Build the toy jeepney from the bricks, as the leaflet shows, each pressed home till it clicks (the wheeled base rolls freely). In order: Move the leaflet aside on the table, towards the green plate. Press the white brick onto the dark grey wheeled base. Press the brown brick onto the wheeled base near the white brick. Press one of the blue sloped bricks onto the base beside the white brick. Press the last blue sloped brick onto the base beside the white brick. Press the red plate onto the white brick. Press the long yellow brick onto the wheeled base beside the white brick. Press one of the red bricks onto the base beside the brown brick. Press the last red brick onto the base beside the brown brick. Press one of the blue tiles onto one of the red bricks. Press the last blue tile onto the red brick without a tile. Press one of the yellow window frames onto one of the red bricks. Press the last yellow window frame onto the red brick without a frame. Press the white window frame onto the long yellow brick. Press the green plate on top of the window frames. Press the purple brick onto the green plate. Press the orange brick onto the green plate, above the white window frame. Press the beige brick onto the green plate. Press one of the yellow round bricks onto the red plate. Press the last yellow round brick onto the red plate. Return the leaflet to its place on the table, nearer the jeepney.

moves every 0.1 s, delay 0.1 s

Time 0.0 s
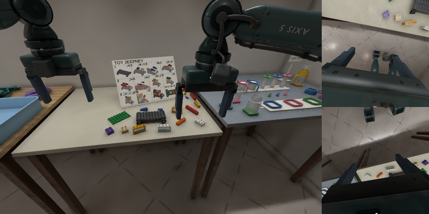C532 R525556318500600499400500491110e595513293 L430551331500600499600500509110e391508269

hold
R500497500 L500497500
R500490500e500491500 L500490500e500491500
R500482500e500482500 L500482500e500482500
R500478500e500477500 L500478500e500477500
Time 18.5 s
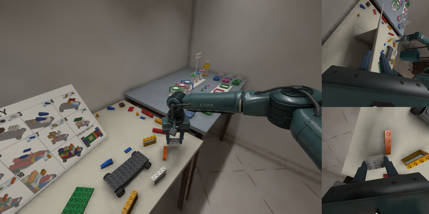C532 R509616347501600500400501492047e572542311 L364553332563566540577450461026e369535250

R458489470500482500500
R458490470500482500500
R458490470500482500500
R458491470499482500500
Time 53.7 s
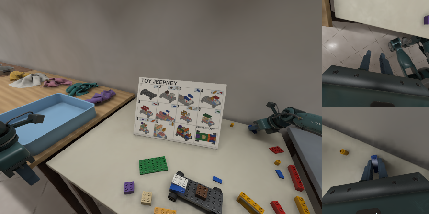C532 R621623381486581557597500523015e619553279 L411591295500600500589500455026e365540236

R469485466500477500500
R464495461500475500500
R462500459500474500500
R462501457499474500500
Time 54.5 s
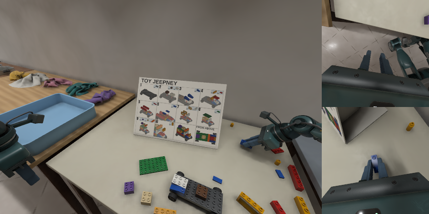C532 R592620347453581534558499581015e630550258 L411591295500600500589500455026e365541236

R464503457499476500500
R467502461499480500500
R479502475500488501500
R492501490500495501500
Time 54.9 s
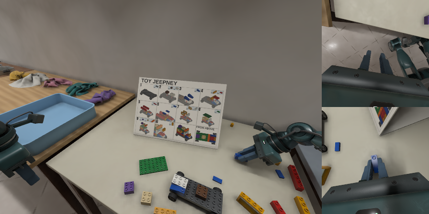C532 R579621332446582520533499594015e631550254 L411591295500600500589500455026e365541236

hold
hold
hold
hold
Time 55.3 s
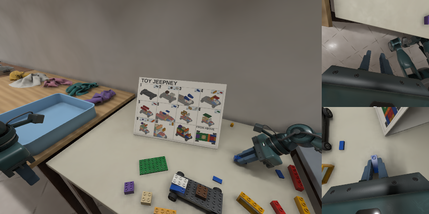C532 R579621331445581519532500595015e631550254 L411591295500600500589500455026e365541236

R501506501
R501511501
R500511500
R500506500500500500516
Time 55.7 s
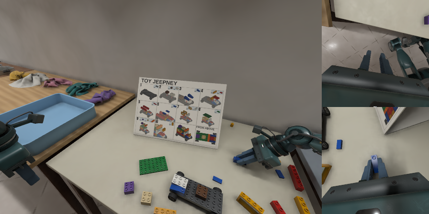C532 R579624332445581519532500595015e631550255 L411591295500600500589500455026e365541236

hold
R500502500
hold
hold
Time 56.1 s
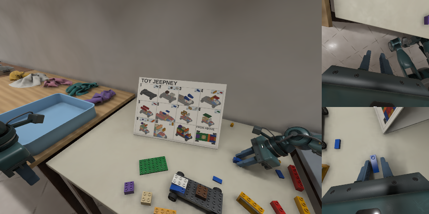C532 R579624332445581520532499595030e631551255 L411591295500600500589500455026e365541236

hold
R498480498
R498462498499502499500
R501468501498511496500
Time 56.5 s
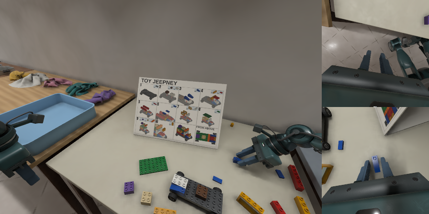C532 R579616332446582520533500594031e631549253 L411591295500600500589500455026e365541236

R502489501496521492535
R503500502495526491500
R503501502494527492500
R503501502493528492500
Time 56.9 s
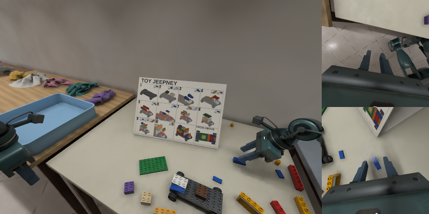C532 R580614332464589529563500578054e632548251 L411591295500600500589500455026e365541236

R503500501492528493500
R502500500492527494500e497497514 Le501500500
R502500500491527494500
R502500500491527495500
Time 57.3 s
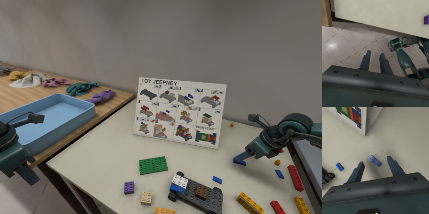C532 R581614333485595528588500548066e631548256 L411591295500600500589500455026e365541236

R502501498490528496500
R502501497490528497500
R501500498489527499500
R500500498489527500500
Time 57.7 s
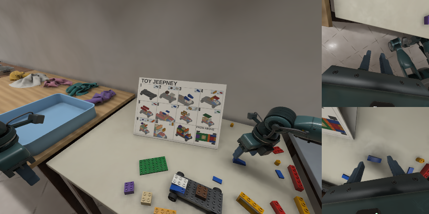C532 R582614332499599517600500509066e628548264 L411591295500600500589500455026e365541236

R499499497490527500500e493497518
R497499497490526501500
R496498499491523502500
R497499499494515502500
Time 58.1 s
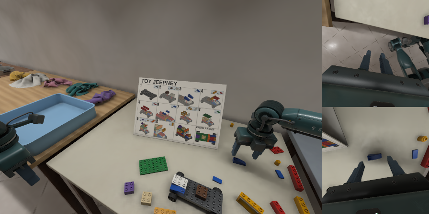C532 R581614331501600502596500472066e625547271 L411592295500600500589500455026e365541236

hold
hold
hold
R500516500
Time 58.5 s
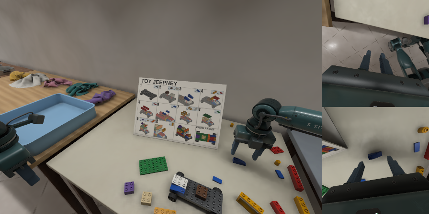C532 R580614331500600500595500467066e625547271 L411592295500600500589500455026e365541236

R500530499
R500529499
R500518500
R500509500
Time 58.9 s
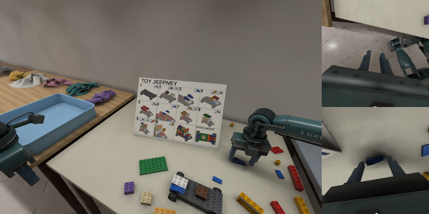C532 R580624330500600500595500468066e624550272 L411592295500600500589500455026e365541236

R500505500
hold
hold
R500500500500500500460
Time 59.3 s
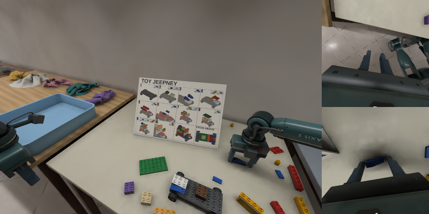C532 R580625330500600500595500468066e624550272 L411592295500600500589500455026e365541236

R500500500500500500460
R500500500500500500460
R500500500500500500460
R500500500500500500460
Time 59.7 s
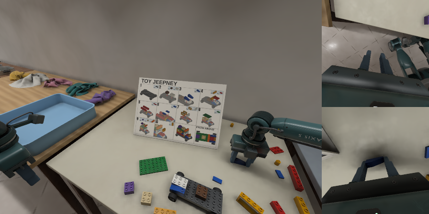C532 R580625330500600500595500468047e624550272 L411592295500600500589500455026e365541236

R500500500500500500490
R500500500500500500490
R500500500500500500490
hold
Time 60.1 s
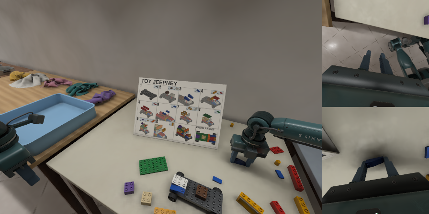C532 R580625330500600500595500468047e624550272 L411592295500600500589500455026e365541236

hold
hold
hold
R495490498500489500500
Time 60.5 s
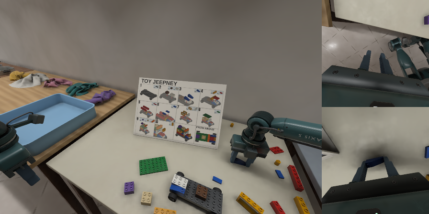C532 R580625330500600500595500468047e624550272 L411592295500600500589500455026e365541236

R489481496500477500500
R482482495500470500500e498493505
R479489494499468499500e496494508
R477493494499468499500e496495509
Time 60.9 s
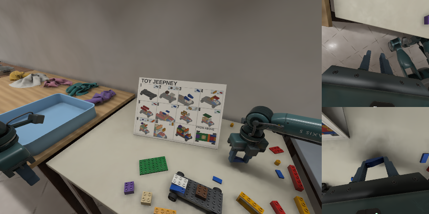C532 R574619328500600500600500507047e623548274 L411591295500600500589500455026e365541236

R477494493500468500500
R477495493500467500500
R477496493499467500500
R477496493499468500500
